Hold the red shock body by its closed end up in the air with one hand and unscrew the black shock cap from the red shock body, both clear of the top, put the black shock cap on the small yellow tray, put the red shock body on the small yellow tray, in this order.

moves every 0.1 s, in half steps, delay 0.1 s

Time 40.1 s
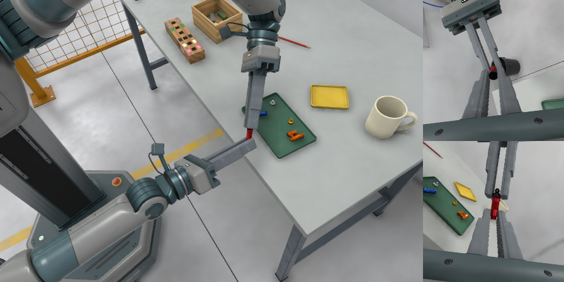C555 R512654358583509555547438438012e382647279 L511648364483564425458564564015e475544378

L497498500526400617500e502524470
L497498500526400617500
L497496500528400618500
R496496502 L496496502528400618500
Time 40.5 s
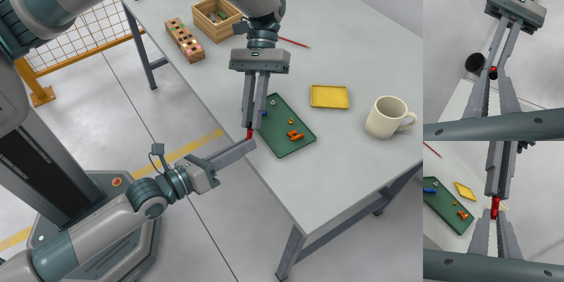C555 R512654358583509555547438438012e382648279 L511648364484564425410521537015e475546374

L496496499526400617500e501520477
L496498499526400617500
L496498499526400617500
L497498500526400617500e503516487
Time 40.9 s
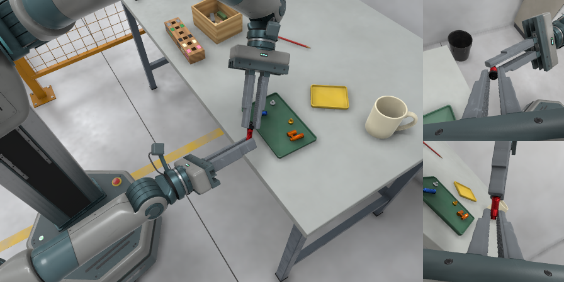C555 R512654358583509555547438438012e382648279 L511648364483564425410459485015e475549370

L497498500526400614500e503508497
L497498500526402614500
L496498502526402614500
L496496502525404613500
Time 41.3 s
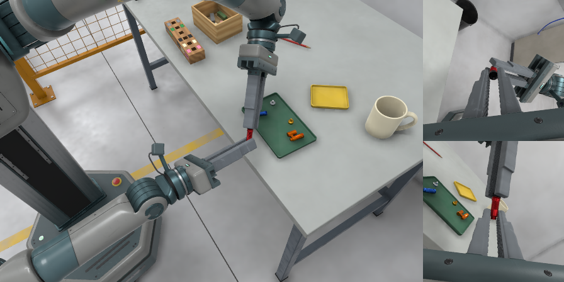C555 R512654358583509555547437438012e382648279 L511648364483564425467425443015e475550369

L497498500520422591500e502514488
L496498499515446563510
L496498499508470533509
hold
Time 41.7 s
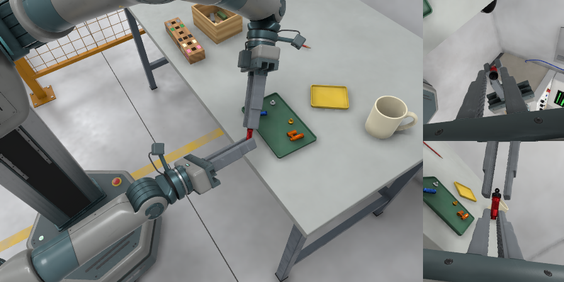C555 R512654358583509555547437438012e382647279 L511648364483564425527430434025e475552367

L497496500
hold
hold
hold
L497498500493530465500
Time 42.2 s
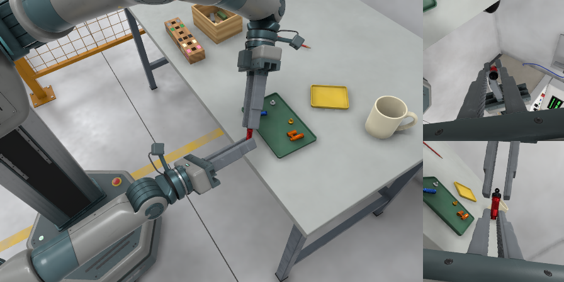C555 R512654358583509555547437438012e382647279 L511648364484564425533432434024e474552367

L497498500485560432500
L497498500478586400500e504492517
L497498500475598387500
L497496500474600383500
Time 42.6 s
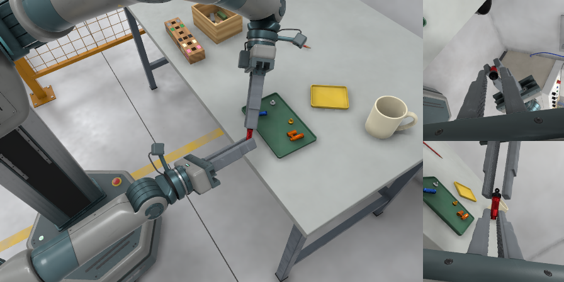C555 R512654358583509555547437438012e382647279 L511648364483564425499424435024e475551368

L496496502474602383500
L497496500472602382500e503486524
L497498500473602380500
L497498500473602380500
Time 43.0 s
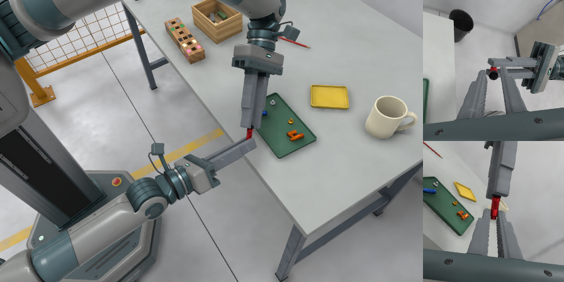C555 R512654358583509555547437438012e382647279 L511648364483564425420447472024e475548372

L496498502475602381500e504486527
L496496499475602381500
L497496500475602381500
L497498500473602380500
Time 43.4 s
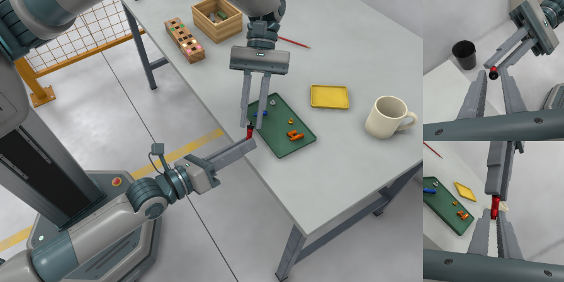C555 R512654358583509555547437438012e382647279 L511648364484564425402497519024e475546375

L497498500473604380500e504486535
L497498500472604382500
L497496500475602381500
L496496502475602381500
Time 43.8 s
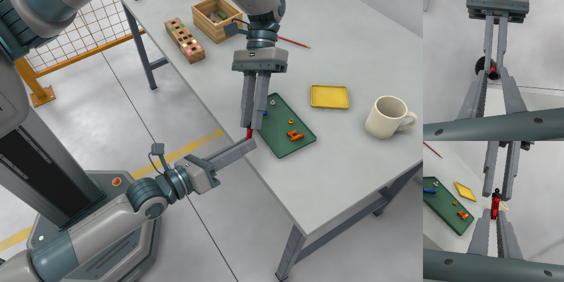C555 R512654358583509555547437438012e382647279 L511648364484564425442555560024e475543380

L496496499475602381500e502482541
L496498502475602381500
L497498500473602380500
L499496502473602380500
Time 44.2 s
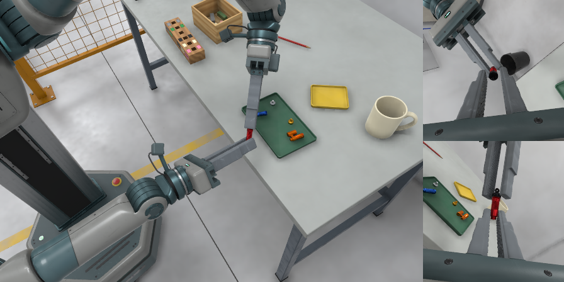C555 R512654358583509555547437438012e382647279 L511648364483564425520576561024e475539386

L497496500473602380500
L497496500475602381500e503486558
L497498500475602381500
L497496500475602381500
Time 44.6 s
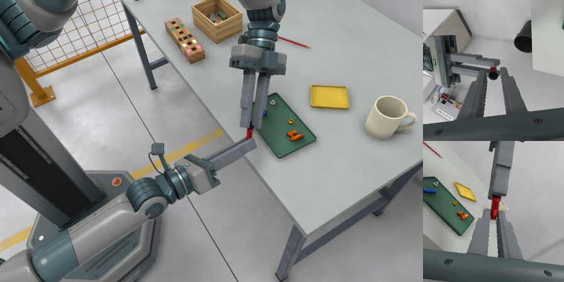C555 R512654358583509555547437438012e382647279 L511648364484564425585547522024e475537394

L497498500475598387500
L497496500480572415500
hold
L496498499495518478500
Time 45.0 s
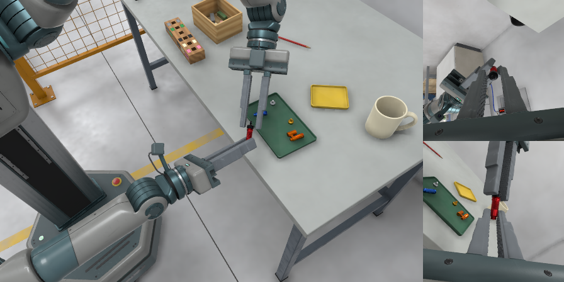C555 R512654358583509555547437438012e382647279 L512648364483564425595491471024e475534404

L496498499499506492476
hold
L497496500
hold
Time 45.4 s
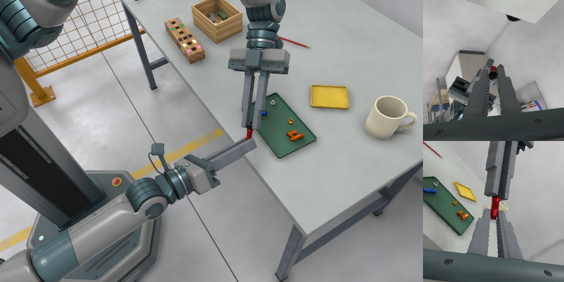C555 R512654358583508555547437438012e382647279 L511648364484564425591481464015e474534405

L497496500500496506500
L497498500507470535500
L497498500515442568500e505514460
L497498500522418595500e503518434
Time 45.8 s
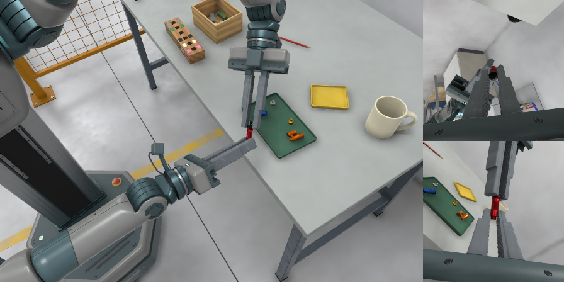C555 R512654358583509555547437438012e382647279 L511648364484564425595489470015e474534405

L497498500526406609500e504528406
L497496500526402614500
L497496500526400617500
L497498500526400617500
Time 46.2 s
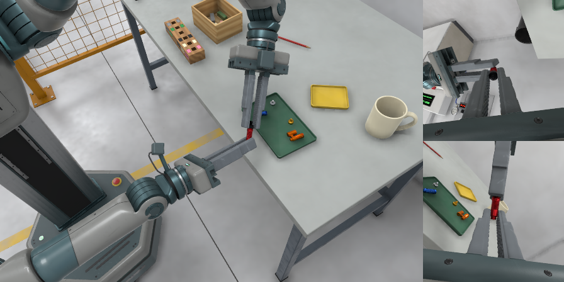C555 R512654358583509555547437438012e382647279 L511648364483564425588544518015e474537393

L496498502526400617500
L496498502528400616500
L497496500528400616500
L497498500528400616500
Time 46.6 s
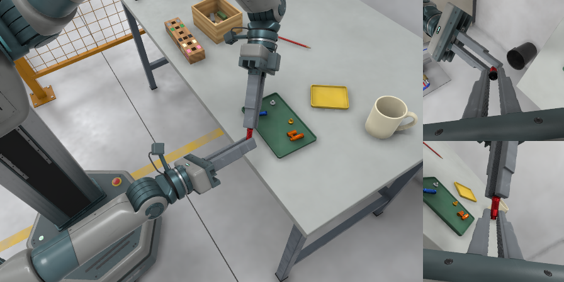C555 R512654358583509555547438438012e382647279 L511648364483564425527576559015e475541384

L497498500526400617500e503526466
L497498500526398617500
L496496502526398617500
L496496502526400617500
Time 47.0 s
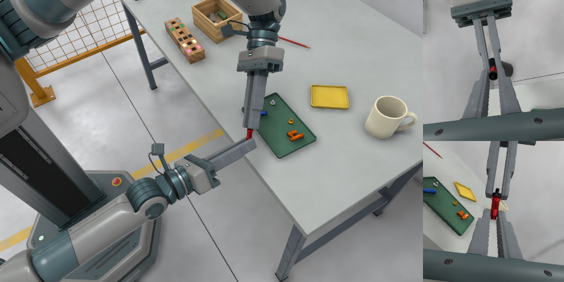C555 R512654358583509555547438438012e382647279 L511648364483564425449559562015e475544378

L497496500526400617500e503524471
L497498500526400617500
L497498500526400617500
L496498502526400617500
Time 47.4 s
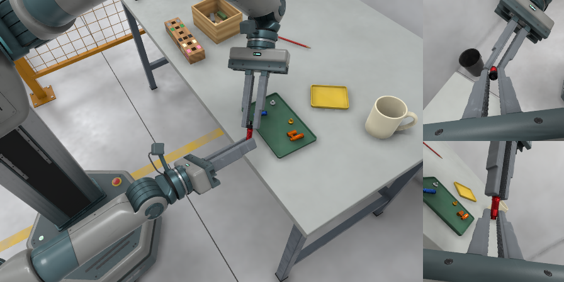C555 R512654358583509555547438438012e382647279 L511648364484564425403505525015e475547373

L496496502526400617500e503520481
L496498502526400617500
L497496500526400617500e503514490
L497496500526400617500e504510495
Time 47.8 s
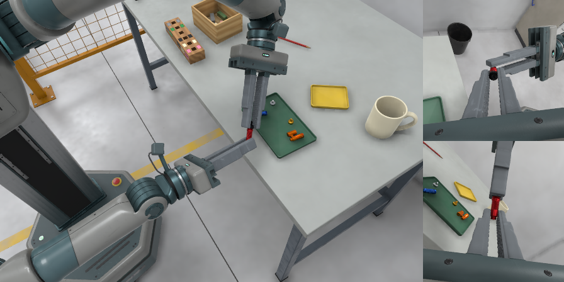C555 R512654358583509555547437438012e382647279 L511648364484564425420447472015e475549370

L497496500526402614500
L496498502526402614500
L496498502526404611500e502516488
L496498502520422591500
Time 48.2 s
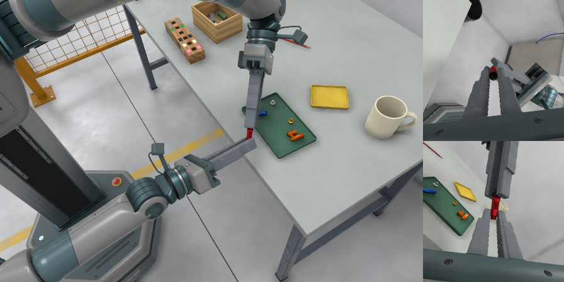C555 R512654358583509555547437438012e382647279 L511648364484564425487423437015e475551368

L497496500515446563510
L497496500508470533509
hold
hold
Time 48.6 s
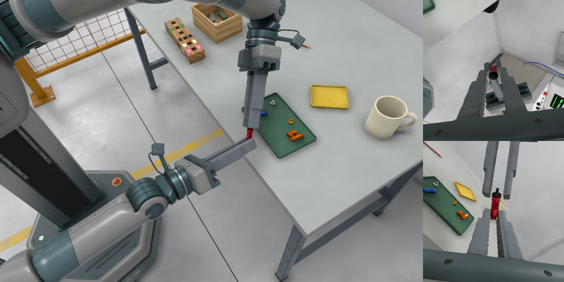C555 R512654358583509555547437438012e382647279 L511648364484564425531431434024e475552367

hold
hold
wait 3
L497498500492530467500
L497498500485560432500
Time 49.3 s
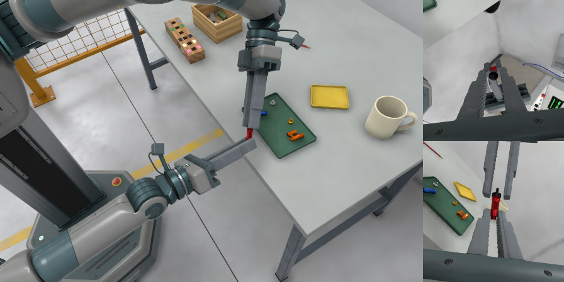C555 R512654358583509555547437438012e382647279 L511648364484565425532432434024e474552367

L497498500476586401500e504492517
L497496500475598387500
L496496502474600383500
L496496502475602381500
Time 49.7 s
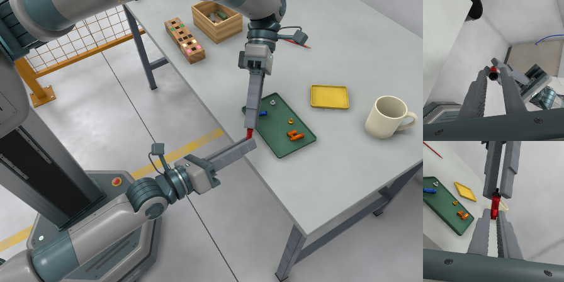C555 R512654358583509555547437438012e382647279 L512648364483564425469425442024e475550369

L496498502472602382500e503486524
L497498500472602382500
L497498500472602382500
L497498500473602380500e504484527
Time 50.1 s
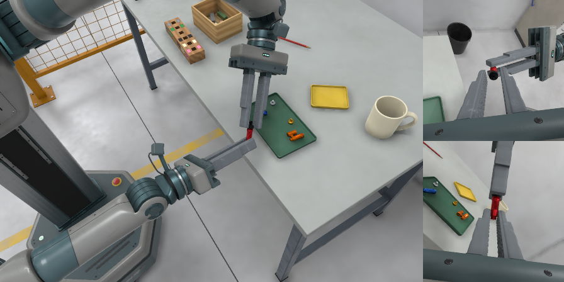C555 R512654358583509555547437438012e382647279 L511648364483564425410459485024e475548372

L496496499473602380500
L496496499475602381500
L496498502475602381500
L497498500475602381500e503484534
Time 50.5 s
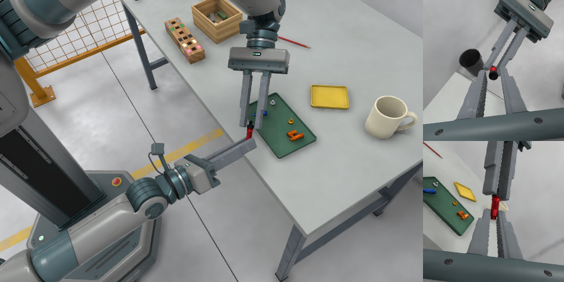C555 R512654358583509555547437438012e382647279 L511648364484564425410521538024e475545376

L497498500473602380500
L497496500473602380500
L497496500473602380500
L497496500475602381500e503484542
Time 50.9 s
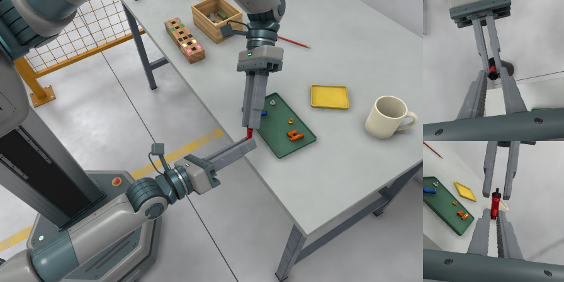C555 R512654358583509555547437438012e382647279 L511648364484564425469569566024e475542382

L497498500475602381500
L497498500475602381500
L496496502473602380500
L497496500473602380500e502486557
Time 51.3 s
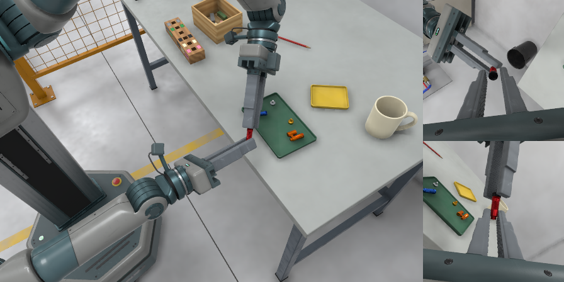C555 R512654358583509555547437438012e382647279 L511648364484564425549571550024e475538388

L497496500473602380500
L497498500475602381500
L497498500475602381500
L497496500475598387500e503492568
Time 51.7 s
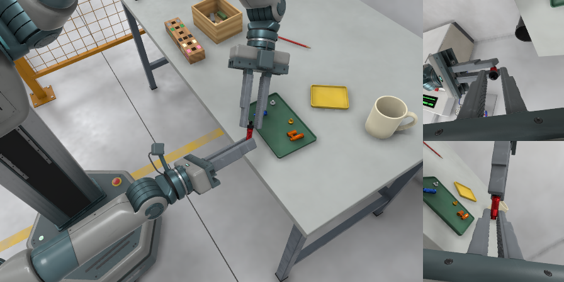C555 R512654358583509555547437438012e382647279 L511648364483564425596527502024e475536397

L497496500480572415500
L497496500489542448500
hold
L496498499499506492476
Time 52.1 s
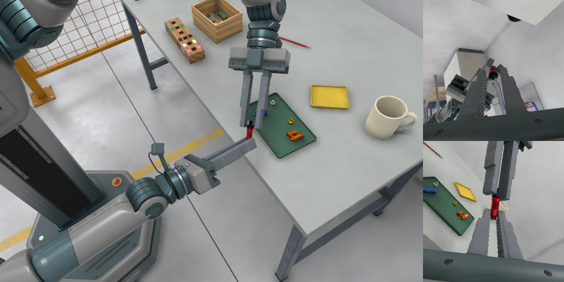C555 R512654358583509555547437438012e382647279 L511648364484564425592483465024e474534407

hold
hold
hold
L497498503500496506500
L496498502507470535500
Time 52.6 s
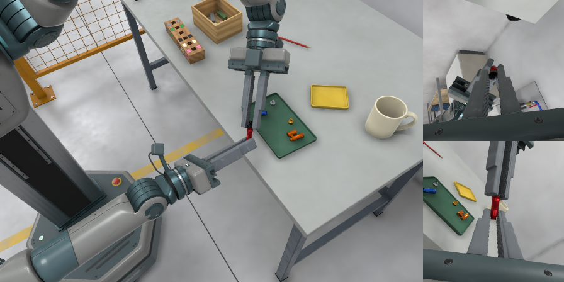C555 R512654358583509555547437438012e382647279 L511648364484564425591481464015e474534407

L497498500515442568500
L497498500522416598500e504520412
L497496500526406611500e503528395
L497498500528402616500
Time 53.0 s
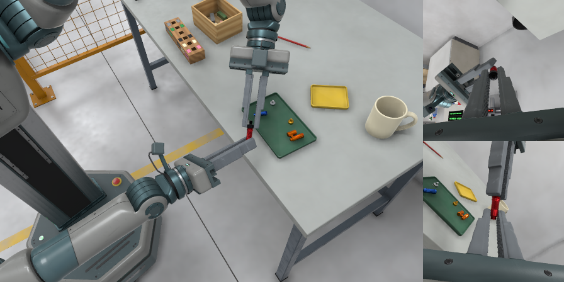C555 R512654358583509555548437438012e382647279 L511648364484564425598516492015e475535402

L497498500526400617500
L497498500526400617500
L496498502526398617500
L497496500528398618500
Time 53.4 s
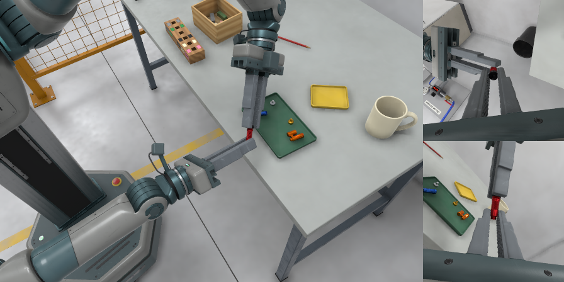C555 R512654358583509555548437438012e382647279 L511648364484564425562566543015e475539388

L497496500528398618500e502524457
L497498500528400618500
L497498500528400618500
L496498502528398618500
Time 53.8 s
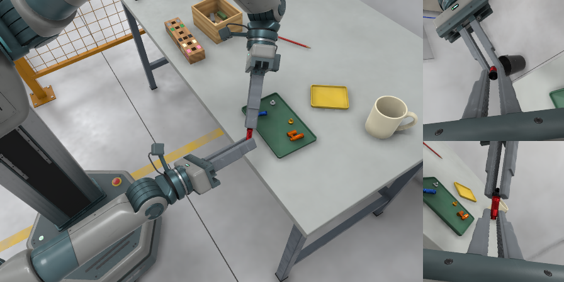C555 R512654358583508555547438438012e382647279 L511648364484564425485573566015e475542381

L496498502528398618500
L496496502528398618500e502524470
L497496500526398617500
L497496500526398617500
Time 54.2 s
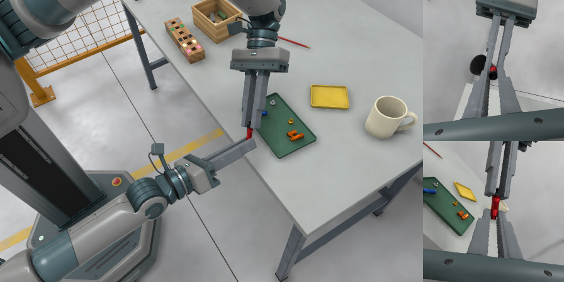C555 R512654358583508555547438438012e382647279 L511648364484565425418533546015e475545375

L496498502526398617500
L497498500525398619500e505524478
L497496500527398620500
L497496500527398620500
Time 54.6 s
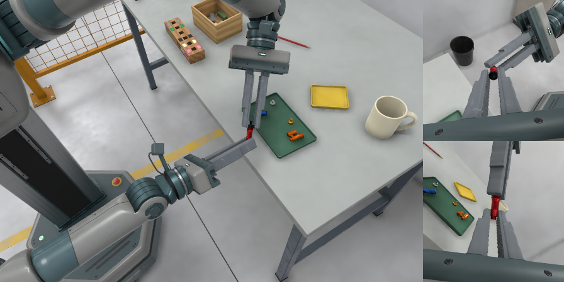C555 R512654358583509555547438438012e382647279 L511648364484564425404471496015e474548371

L496496502528398618500e502514488
L497496503526400617500e503506500
L496494505526402614500
L498494506526402614500
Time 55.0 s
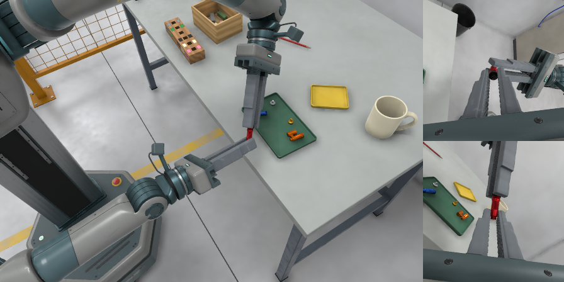C555 R512654358583508555547438438012e382647279 L511648364483564425454428448015e475550369

L498492506526404611500
L497494503520426585500
L497496500511454552500
hold
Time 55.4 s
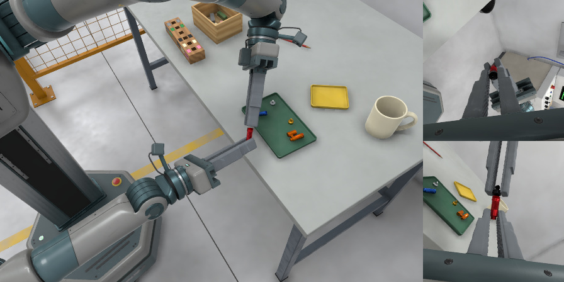C555 R512654358583509555547437438012e382647279 L512648365483564425523429433015e475551368

hold
hold
hold
L499488510e504496511
L505482522501500498500e506492518
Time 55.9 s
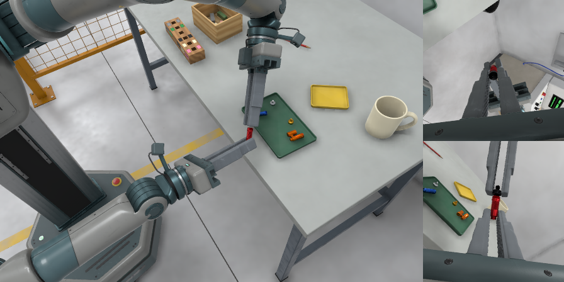C555 R512654358583509555547437438012e382647279 L512647365484564425531431434015e475552367

L522482548509500492500e507492522
L542492568517498486500
L562510582528498476500
L575524588533498470500
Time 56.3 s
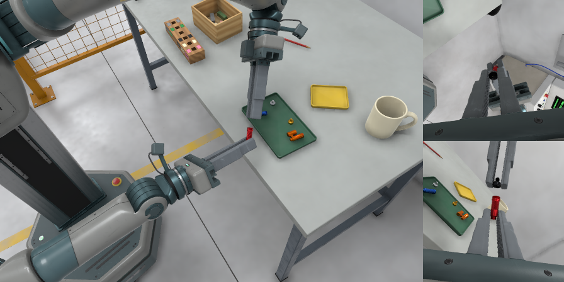C555 R512654358583509555547437438012e382647279 L514646370485567427530433432015e475550370

L582534588537498466500
R497498500505500504500 L586536587538496464500e510532488
R496496502536504523500 L586538587540496463500e510536485
R496496502572508545500e498512509 L586538587540496463500e510538482
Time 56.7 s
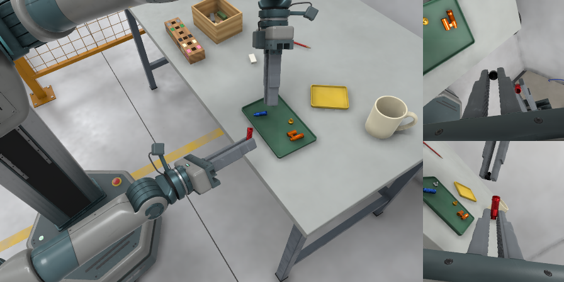C555 R512654358583509555547438438012e382647279 L527650383497580440520442421015e477554369

R496496502602510566500e494530519 L585540585541496464500e510546479
R496498502617512576500e490544531 L585540585541496464500e511550478
R497498500623512581500 L586542584541496464500e512558476
R494498500626512581500 L586544584540496463500e514562478
